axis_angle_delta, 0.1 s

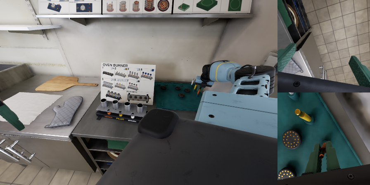R 102 -909 74, 5 -30 -95, -98 -17 1, 10. L 431 31 340, 0 0 -100, 0 100 0, 110. Base. Head -55 36. Camera 120 -72 537, 46 -66 -59, -82 -57 0

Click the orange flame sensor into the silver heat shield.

right position: 0.5 0.7 3.4; gripper: 0.0
left position: 0.0 0.0 0.0
base: 0.0 0.0 0.0
head: 0.1 0.0
